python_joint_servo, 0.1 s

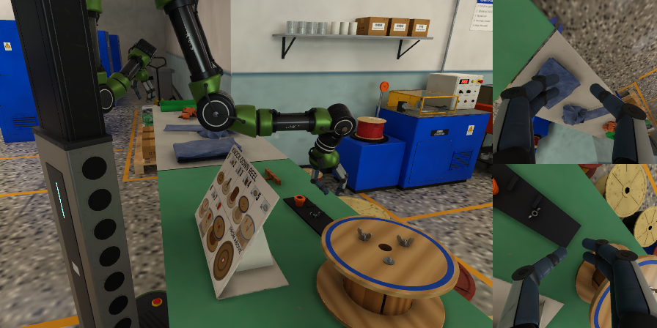R joints 46 11 81 19 -108 29, 428 -532 964, 22 -24 -94, 22 -93 29, 22, tips 0 -20 145, 12 19 147, -12 19 147. L joints 22 -11 134 -43 -97 -111, 365 422 1156, 21 15 -97, -20 97 11, 46, tips 0 32 146, 12 -31 146, -12 -31 146. Torso joints 843. Base. Camera -415 -905 1385, 70 61 -36, 66 -75 1
right.servo_j([0.799, 0.185, 1.417, 0.328, -1.880, 0.515])
right.gripper.move(0.022)
right.move_thumb(0.000, -0.020, 0.145)
right.move_index(0.012, 0.019, 0.147)
right.move_middle(-0.012, 0.019, 0.147)
left.servo_j([0.375, -0.199, 2.346, -0.751, -1.685, -1.942])
left.gripper.move(0.046)
left.move_thumb(0.000, 0.032, 0.146)
left.move_index(0.012, -0.031, 0.146)
left.move_middle(-0.012, -0.031, 0.146)
torso.move(0.843)
base.move(0.000, 0.000, 0.000)

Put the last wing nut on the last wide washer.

right.servo_j([0.744, 0.287, 1.215, 0.601, -1.788, 1.073])
